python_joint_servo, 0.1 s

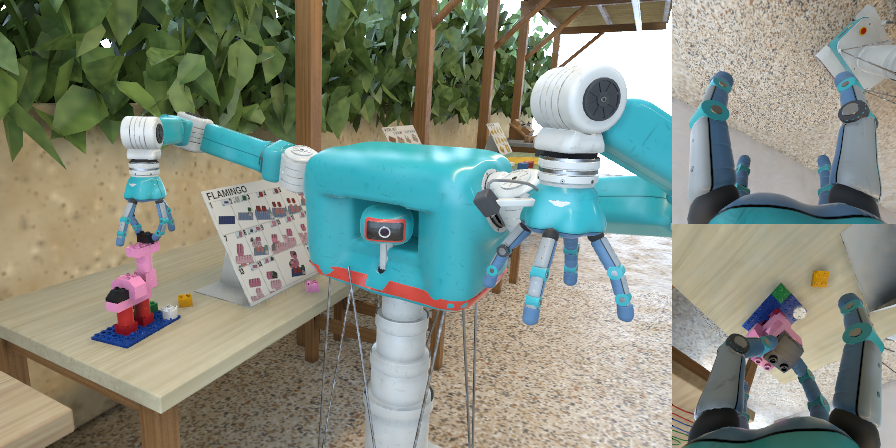R joints 86 93 -69 113 105 -90 -66, 414 -393 198, 3 1 -100, -29 96 0, 25, tips 0 -18 122, 76 0 121, 0 20 122, -76 0 122. L joints 65 87 -29 103 -76 115 -53, 403 431 273, 0 0 -100, 0 -100 0, 126, tips 0 73 123, 73 0 123, 0 -73 123, -73 0 123. Torso joints 322. Base. Camera 974 574 482, -76 -61 -24, -63 78 1
right.servo_j([1.495, 1.626, -1.199, 1.977, 1.840, -1.567, -1.158])
right.gripper.move(0.025)
right.move_thumb(0.000, -0.018, 0.122)
right.move_index(0.076, 0.000, 0.121)
right.move_middle(0.000, 0.020, 0.122)
right.move_ring(-0.076, 0.000, 0.122)
left.servo_j([1.139, 1.526, -0.503, 1.802, -1.323, 2.013, -0.929])
left.gripper.move(0.126)
left.move_thumb(0.000, 0.073, 0.123)
left.move_index(0.073, 0.000, 0.123)
left.move_middle(0.000, -0.073, 0.123)
left.move_ring(-0.073, 0.000, 0.123)
torso.move(0.322)
base.move(0.000, 0.000, 0.000)

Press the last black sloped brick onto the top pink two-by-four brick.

right.servo_j([1.489, 1.623, -1.202, 1.977, 1.835, -1.560, -1.158])
right.gripper.move(0.010)
right.move_thumb(0.000, 0.006, 0.107)
right.move_middle(0.000, -0.014, 0.099)
right.move_ring(-0.077, 0.000, 0.121)
left.servo_j([1.140, 1.525, -0.503, 1.802, -1.324, 2.013, -0.929])
